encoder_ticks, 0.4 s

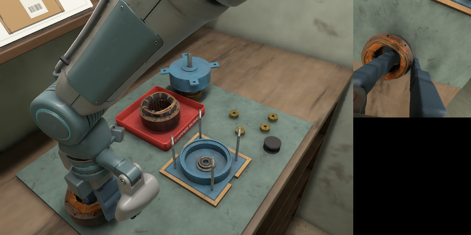R joints 6 46 90 0 44 -75, 642 -68 55, 1 0 -100, -93 37 -1, 40. Torso joints 248. Camera 412 180 545, 25 -71 -66, -96 -28 -6
2120,2573,3067,2047,2545,1200,40,248

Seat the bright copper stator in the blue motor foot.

2120,2581,3068,2047,2534,1200,40,248
